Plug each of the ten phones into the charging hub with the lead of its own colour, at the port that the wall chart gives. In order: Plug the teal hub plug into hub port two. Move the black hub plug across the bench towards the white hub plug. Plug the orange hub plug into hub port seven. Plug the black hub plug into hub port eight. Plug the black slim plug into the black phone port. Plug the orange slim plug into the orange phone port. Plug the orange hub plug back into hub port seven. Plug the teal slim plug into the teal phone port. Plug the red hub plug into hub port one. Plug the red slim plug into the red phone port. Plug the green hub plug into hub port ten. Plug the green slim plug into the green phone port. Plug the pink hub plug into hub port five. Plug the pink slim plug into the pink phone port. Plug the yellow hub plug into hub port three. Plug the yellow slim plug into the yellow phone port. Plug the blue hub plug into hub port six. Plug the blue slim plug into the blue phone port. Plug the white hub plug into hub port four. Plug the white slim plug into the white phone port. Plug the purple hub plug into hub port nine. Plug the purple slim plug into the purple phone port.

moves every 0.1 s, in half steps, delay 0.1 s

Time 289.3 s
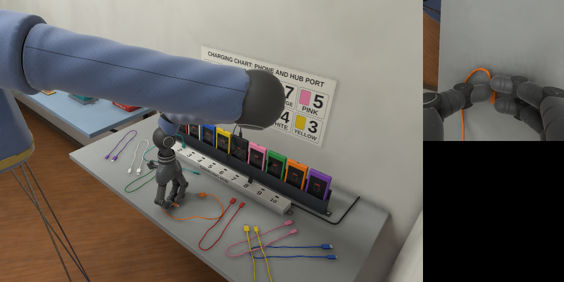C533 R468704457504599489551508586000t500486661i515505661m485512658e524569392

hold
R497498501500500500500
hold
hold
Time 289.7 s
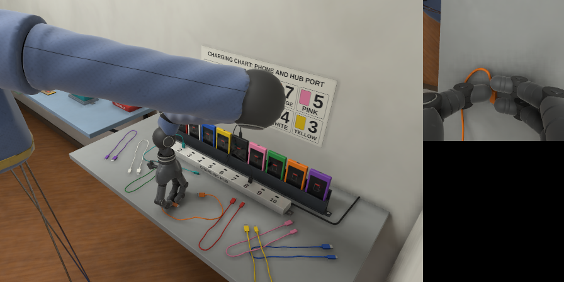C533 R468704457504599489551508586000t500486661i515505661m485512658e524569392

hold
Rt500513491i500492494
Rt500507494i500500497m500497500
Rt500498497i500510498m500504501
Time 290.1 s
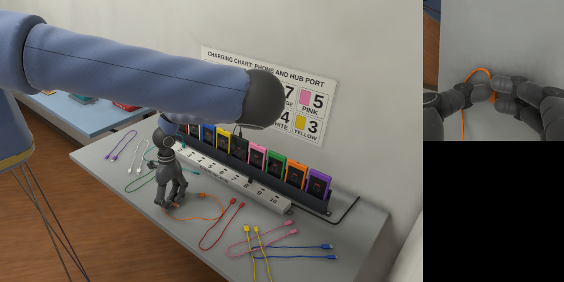C533 R468704457504599489551508586000t500486661i515505661m485512658e524569392

Rt500493499i500514499m500507502
Rt500492499i500514500m500508502
Rt500494500i500508501m500505502
Rt500498499m500502501
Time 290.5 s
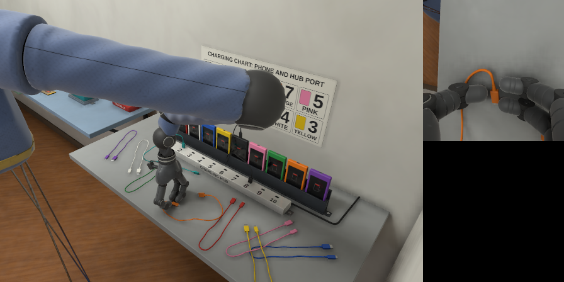C533 R468705457504599489551508586017t500479659i515518660m485519660e524569392

hold
hold
hold
hold
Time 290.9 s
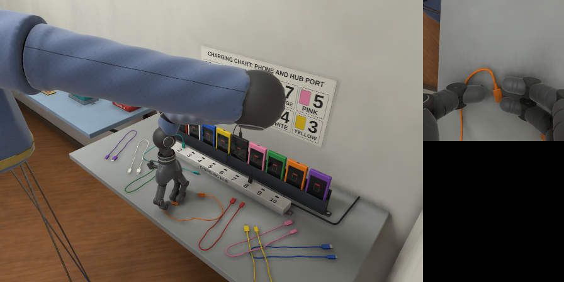C533 R468705457503599489551508586019t500478658i515520660m485520660e524569392

R498486499
R501470498
R506450494
R509436491
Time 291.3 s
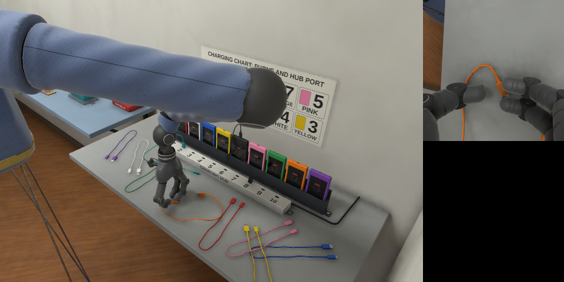C533 R469701457503599489551508586019t500478658i515520660m485520660e524568391

R513436489e508456468
R515446490e508458468
R514462492e504466480
R507476495e504472489
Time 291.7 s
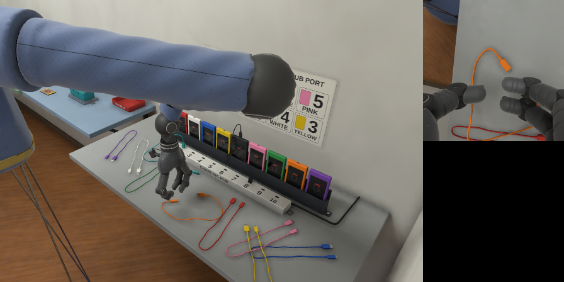C533 R472689454503599490551507586019t500478658i515520660m485520660e526559385

Re502482492
R498496499
hold
hold
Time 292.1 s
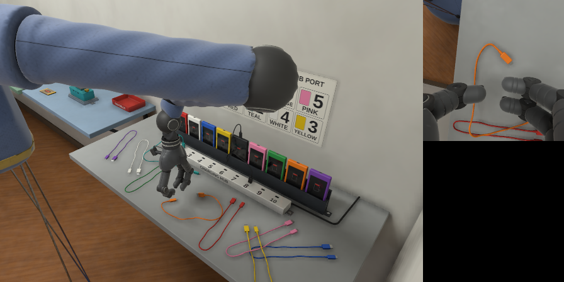C533 R473687454503599489551508586019t500478658i515520660m485520660e526556385

hold
hold
hold
hold
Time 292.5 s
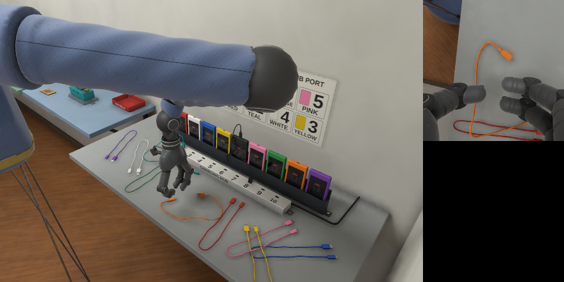C533 R473687454503599489551508586019t500478658i515520660m485520660e526556385

hold
hold
hold
hold
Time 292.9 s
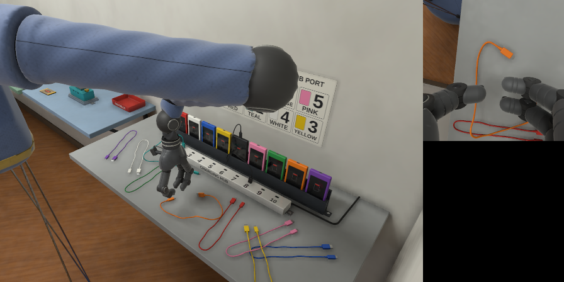C533 R473687454503599489551508586019t500478658i515520660m485520660e526556385

hold
hold
hold
hold
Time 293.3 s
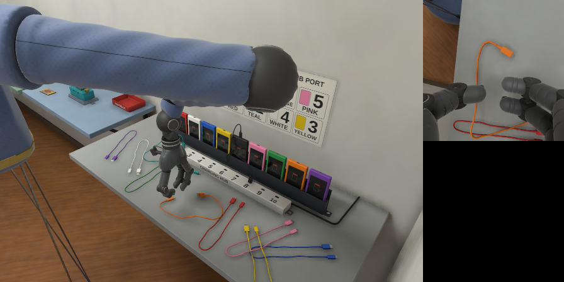C533 R473687454503599489551508586019t500478658i515520660m485520660e526556385

hold
R496484503503498499500t500502500
R494470506504490497500t500504499i500498499m500498499
R489464517507464495500t500501500i500499500m500499500
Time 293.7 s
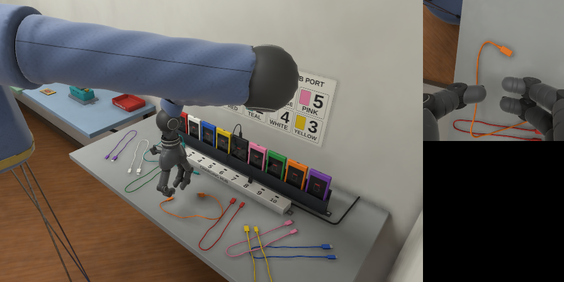C533 R473686454504599490550507587018t500479658i515520660m485520660e526555384

R483470527508438493500t500503499i500498499m500497499e502484508
R483484532503420495500t500505498i500496498m500496498e501486528
R483500534495414497500t500499500i500499500m500499500e502498538
R488518534491426500500t500498501m500501501e499510543
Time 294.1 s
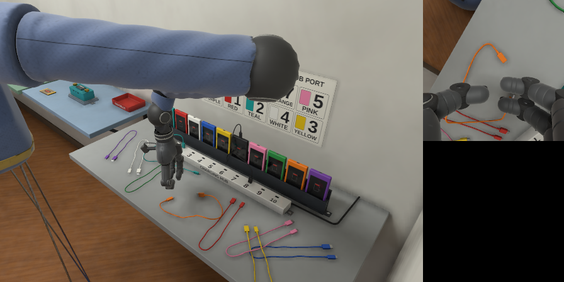C533 R470681460510599497506502600010t500484657i515517659m485516659e527552388

R490530526490446501500e497518539
R492532514493470501500i500501501e498520524
R495524504497488501500e496518507
R496514498e499510493
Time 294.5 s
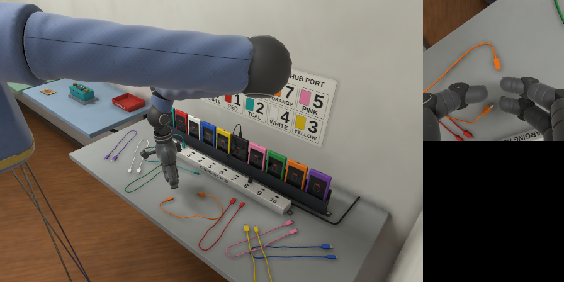C533 R469687464510599495472508596014t500481658i515518660m485518660e526555398

hold
hold
R496496503
hold
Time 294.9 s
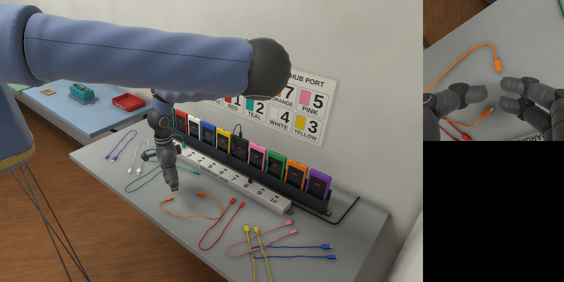C533 R469689464510599495472507596014t500481658i515518660m485518660e526556398

hold
R492504498500494500500
R487512495500484500500
R479524493500472500500
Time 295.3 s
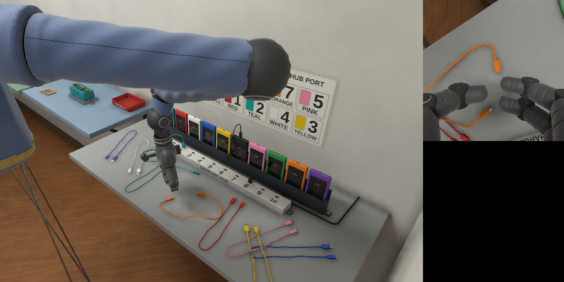C533 R468690464510599495469507595014t500481658i515518660m485518660e526556398

R473534492501466498500
R473546492501468498500
R478550495500474500500
R487542495500484500500e494526499
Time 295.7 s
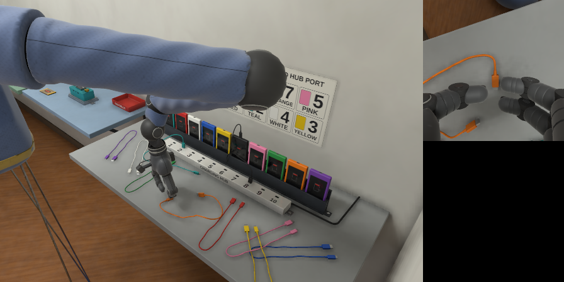C533 R464698462511599498449507586014t500481658i515518660m485518660e525562399

R492526498
R496510500500498500500
hold
hold
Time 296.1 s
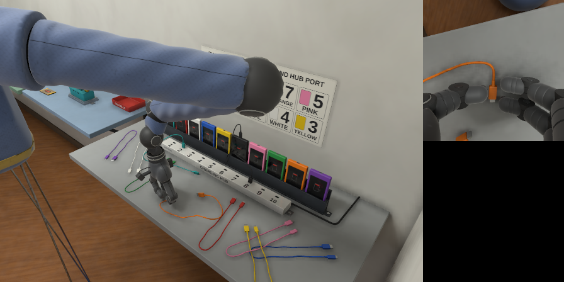C533 R463703462511599498444508583014t500481658i515518660m485518660e524566400

hold
R498500499
R498504499499500502500
R496506498
R496506498499500502500
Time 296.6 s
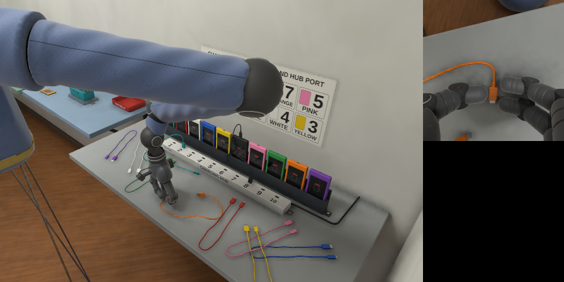C533 R463704462510599498444507583014t500481658i515518660m485518660e524566400

R498506499
R498506499
R497506501
R497506501
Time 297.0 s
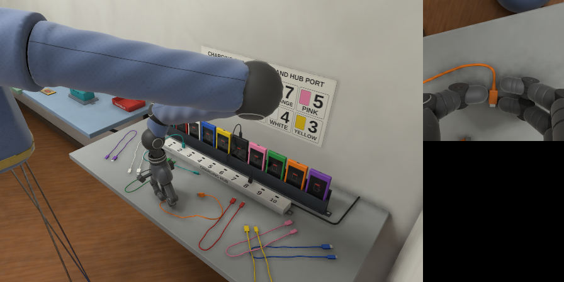C533 R463706462510600498444507583014t500481658i515518660m485518660e524567399

R497506501
R498496499
Ri500502502
hold
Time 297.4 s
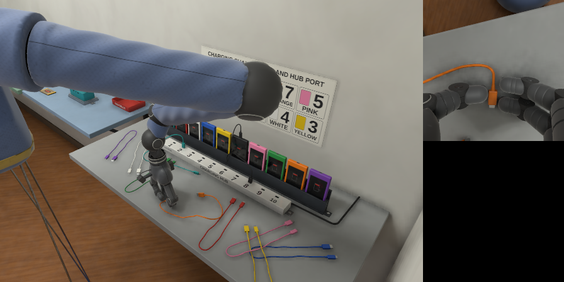C533 R463706462510600498444507583014t500481658i515518660m485518660e524568399

hold
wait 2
Rt500505501i500496501m500495500
Rt500505500i500495500
Ri500495500m500495500
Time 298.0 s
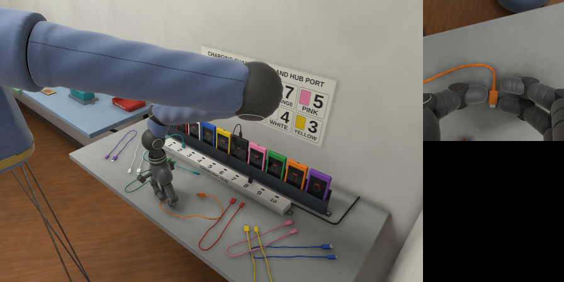C533 R463706462510600498444507583013t500482658i515517660m485517660e524568399

Rt500504500i500495500m500495500
Rt500499500i500495500m500500499
Rt500498500i500495500
Rt500500499i500500499m500498499
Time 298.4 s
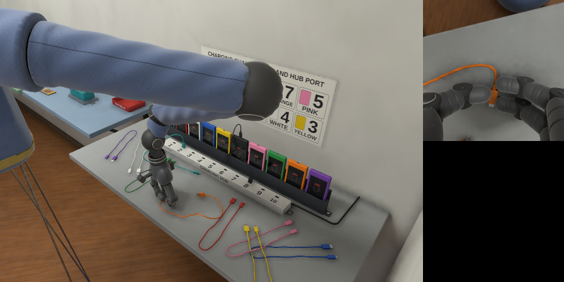C533 R463706462510600498444507583004t500485659i515511660m485513661e524568399

Rt500504498i500499498m500496499
Rt500505498i500499498
Rt500504499i500499499
Rt500504498i500498499
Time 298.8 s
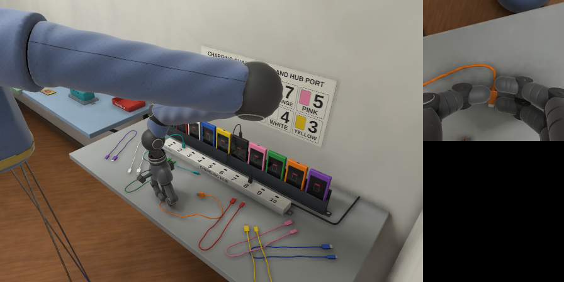C533 R463706462510599498444507583004t500485659i515510659m485513660e524568399

Rm500496498
Rt500505498i500497499m500495498
hold
Rt500506497
Ri500496498m500494497
hold
Rt500507496i500495498m500493497
hold
Rt500508495i500494497m500492496
hold
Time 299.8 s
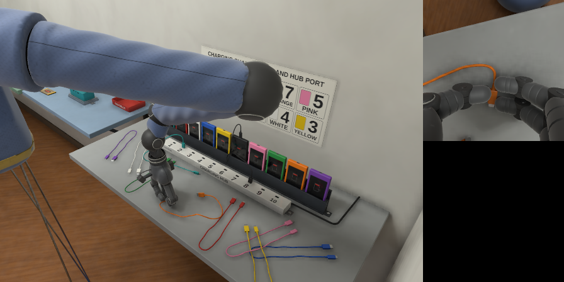C533 R463706462510600498444507583004t500485659i515510660m485513660e524568399

Rt500506497i500496498m500495498
R497500501501500503500t500501500i500499500m500499500
Rt500499500i500501500m500501500
Rt500497500i500503500m500503500
Rt500495500i500505500m500504500
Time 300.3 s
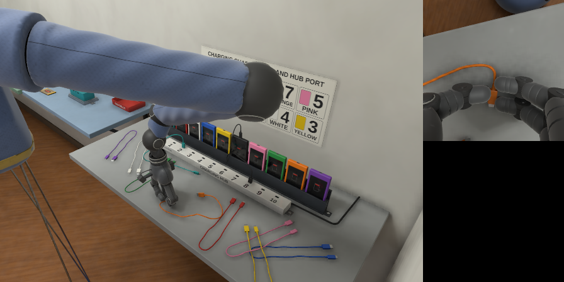C533 R463706462508600498444506583004t500485659i515510660m485513660e524567398

Rt500495500i500507500m500505500
Rt500497500
Rt500499500i500506501
Rt500507500i500497501m500495500
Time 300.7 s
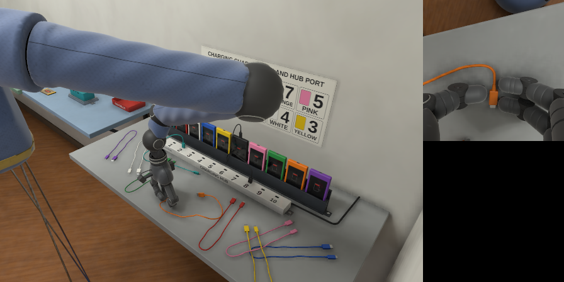C533 R463706462508600498444506583015t500480659i515516659m485518660e524568398

hold
hold
Rt500499500i500495500m500499500
Ri500495500
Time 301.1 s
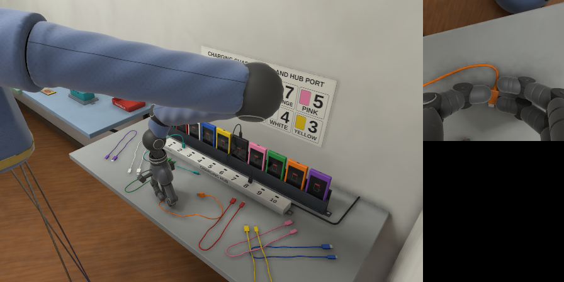C533 R463706462508600498444506583005t500486659i515513660m485514661e524568398

Ri500495500
Ri500495500
Ri500495500
Ri500495500
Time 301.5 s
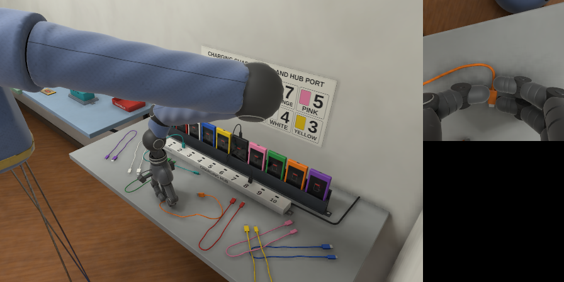C533 R463706462508600498444506583005t500483659i515508660m485514661e524568398

Rt500504498i500498498m500497498
Rt500508496i500496497m500494497
Rt500511494i500494495m500492496
Rm500492496
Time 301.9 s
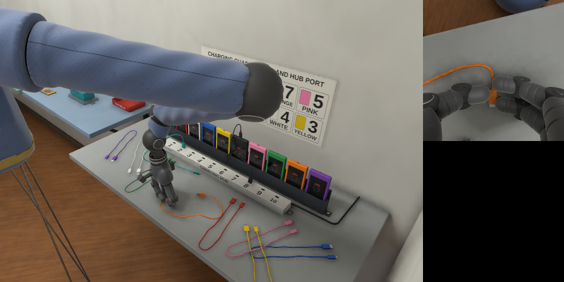C533 R463706462508600498444506583003t500485658i515508661m485513660e524568398

Ri500492495
hold
hold
hold
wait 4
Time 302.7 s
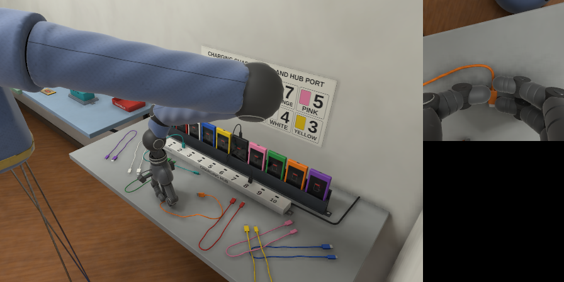C533 R463706462508600498444506583003t500485658i515508661m485513660e524568398

hold
R497482501t500510495m500491496
R498462499t500511494i500491494
R506428497502502501500
R517404494504504502500i500490494m500490495e513434448
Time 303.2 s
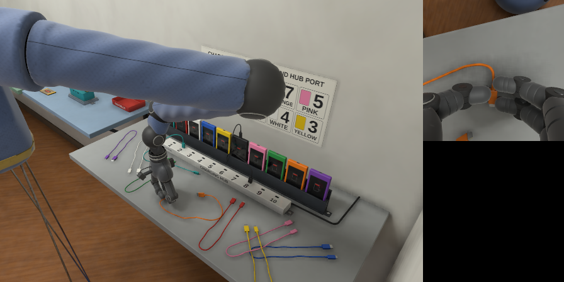C533 R463701462508600499444506583003t500485658i515508661m485513660e524566397

R537400486511508501500e511428406
R556412478518512501500
R565426474523514499500e491450338
R561440476527516497500e482462337
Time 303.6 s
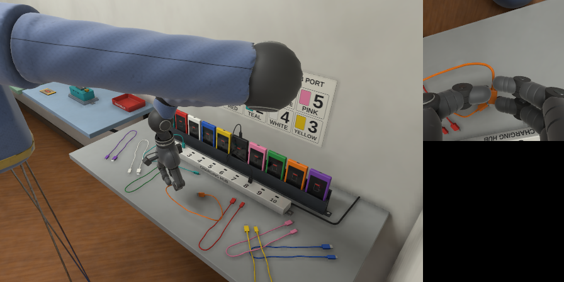C533 R473682459508599508450497587003t500485658i515508661m485513660e526553379

R555450483530516496500e471476338
R550456484531514497500
R551458487533514498500
R550464484534514496500
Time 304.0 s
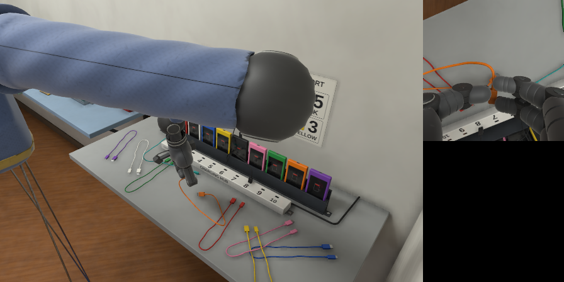C533 R485672456512596527459480589003t500485658i515508661m485513660e521546347

R550464484537514495500
R556468485540514494500
R566472484542512494500
R575476484548514492500
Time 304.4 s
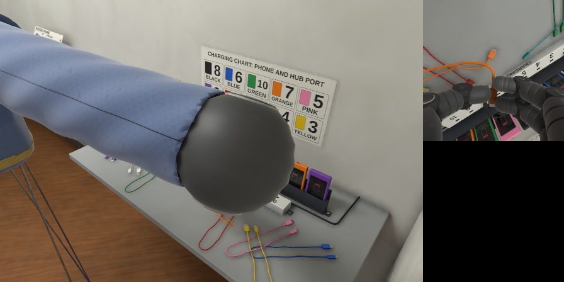C533 R497665453518585549468459585003t500485658i515508661m485513660e508548316

R580478483552518492500
R586482481555522496500
R588484478558532507500
R587486475563542519500
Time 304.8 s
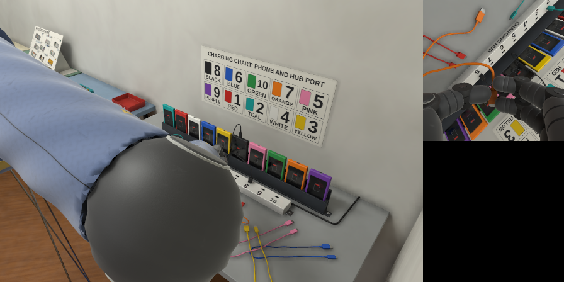C533 R515660451529563572478432570003t500485658i515508661m485513660e494548296

R583486475567546532500
R576486478566546541500
R573486483566546550500
R569488490566544555500e530526537
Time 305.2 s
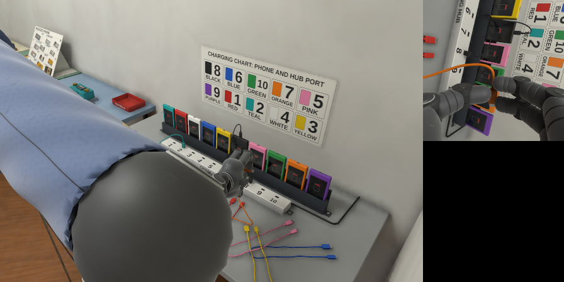C533 R533656446542538583517407534003t500485658i515508661m485513660e492549294

R566488505567540560500e536530547
R567486519566536562500e539532554
R564488529566532566500e539534558
R565488536563532567500
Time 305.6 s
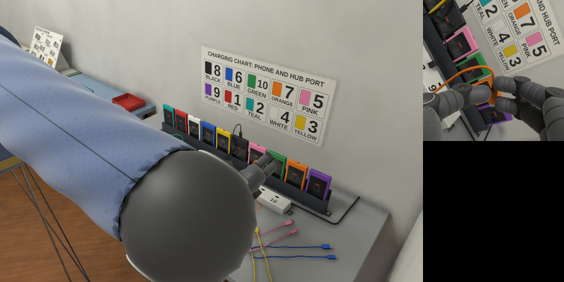C533 R548654447552520583559421482003t500485658i515508661m485513660e497554301

R566488541561530568500
R569490545556526568500
R578494557550524562500e533520557
R582500566541522554500
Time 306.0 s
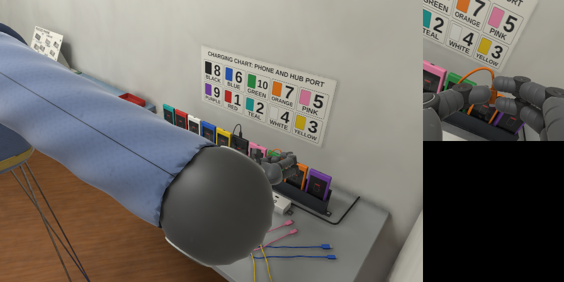C533 R564651455560514579578472444003t500485658i515508661m485513660e503560311

R571508569525516537500
R552518559511508517500
R531516542503504506500
R516510525
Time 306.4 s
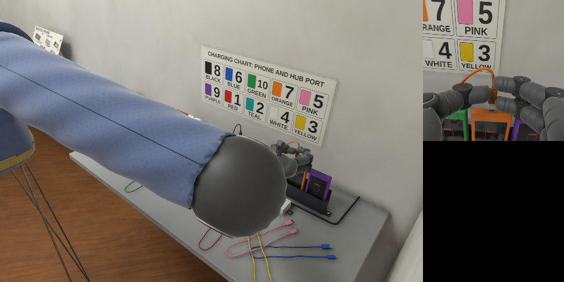C533 R578655468564515575576500435003t500485658i515508661m485513660e510565323

R506500510e508502518
hold
R496496503
hold
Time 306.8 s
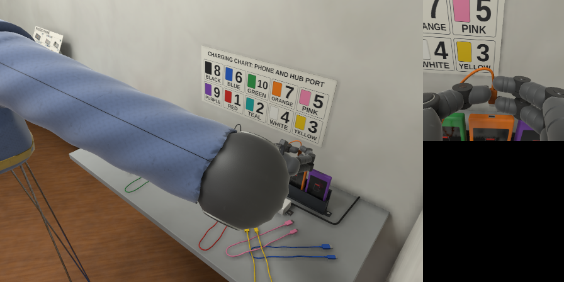C533 R580655470565515575576500435003t500485658i515508661m485513660e511565327

hold
hold
hold
R496500498501500498500
R495504497503502499500
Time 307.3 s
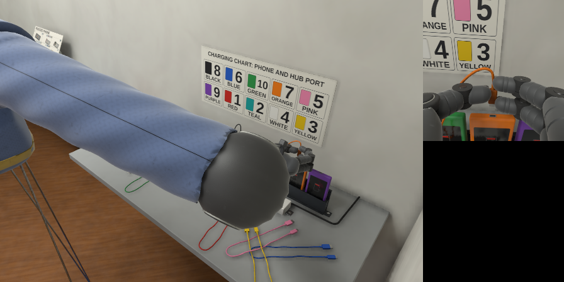C533 R580656470565515575576500435003t500485658i515508661m485513660e511566327

R495508497504504497500
R495508497504504497500
R495508497504504497500
R496508498503504499500
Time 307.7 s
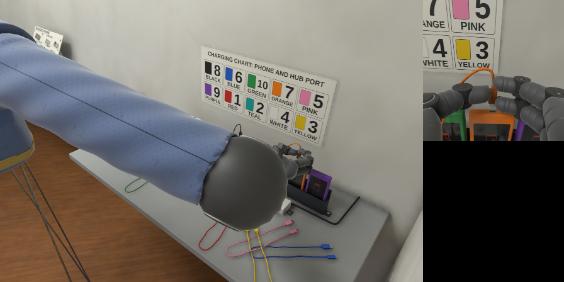C533 R580658469566513574574501433003t500485658i515508661m485513660e512568329

R496508500
R497506501
R497504501
R499502502
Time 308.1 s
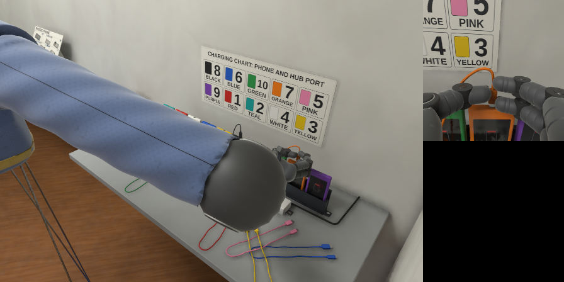C533 R579660469567512573573502432003t500485658i515508661m485513660e512570330

R499502502
R499500502
R499500502
R499498502
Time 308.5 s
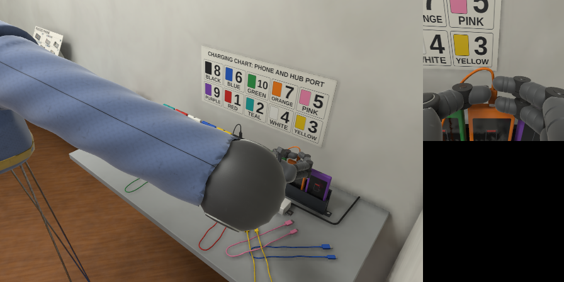C533 R580661469567512573573502432003t500485658i515508661m485513660e512571331

R499500502
R499502502
R497496501
hold
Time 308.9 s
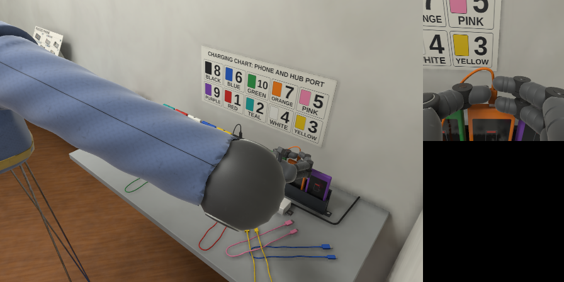C533 R580661470567512573573502432003t500485658i515508661m485513660e512571332

hold
hold
hold
hold
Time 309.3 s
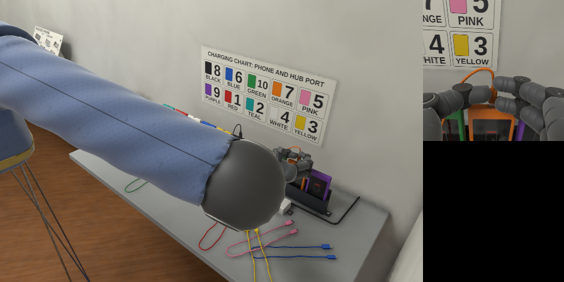C533 R580661470567512573573502432003t500485658i515508661m485513660e512571332

Rt500513493i500488493m500488494
R497504501t500520487i500483488m500483490
R497512501t500522485i500481487m500481489
R497518501
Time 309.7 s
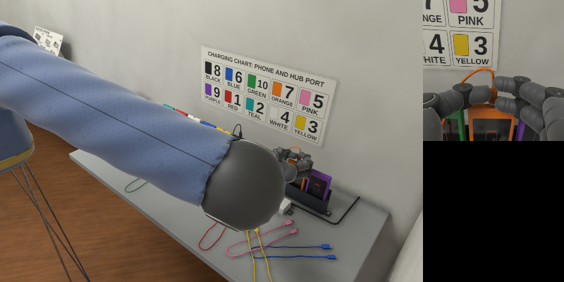C533 R580661470567512573573502432002t500486658i515508661m485513661e512572332

R497522501500500500500
R498518499503500504500i500480486m500480488
R499514497
R496514503495500502500
